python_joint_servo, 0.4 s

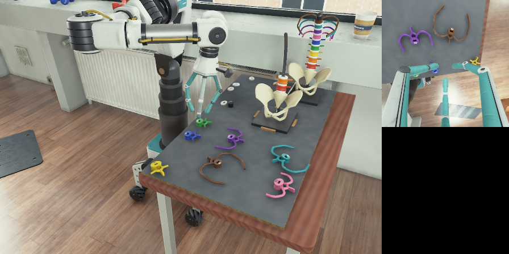R joints 132 80 -126 115 -85 98 -20, 379 -388 917, -13 -10 -99, -59 -79 16, 43, tips 0 -28 199, 24 14 200, -24 14 200. Torso joints 287. Base. Camera 816 -1170 1451, -43 71 -55, 87 50 -4
arm.servo_j([2.303, 1.389, -2.191, 2.000, -1.486, 1.703, -0.357])
arm.gripper.move(0.043)
arm.move_thumb(0.000, -0.028, 0.199)
arm.move_index(0.024, 0.014, 0.200)
arm.move_middle(-0.024, 0.014, 0.200)
torso.move(0.287)
base.move(0.000, 0.000, 0.000)

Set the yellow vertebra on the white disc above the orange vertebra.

arm.servo_j([2.266, 1.723, -2.151, 2.025, -1.726, 1.753, -0.428])
arm.move_thumb(0.000, -0.027, 0.199)
arm.move_index(0.024, 0.014, 0.199)
